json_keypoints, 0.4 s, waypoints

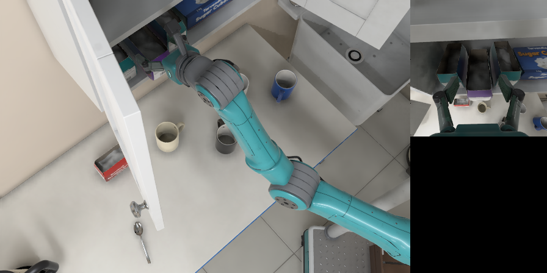R 1077 -400 613, 61 -61 -50, -71 -71 0, 80. Camera 966 155 1480, -2 -38 -93, -100 -7 5
{"arm": {"points": [1003.3, -326.1, 672.8, 1112.3, -364.4, 613.2, 1041.5, -435.1, 613.1]}}

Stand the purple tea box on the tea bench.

{"arm": {"points": [1003.4, -325.9, 646.5, 1112.4, -364.3, 587.0, 1041.6, -434.9, 586.9]}}
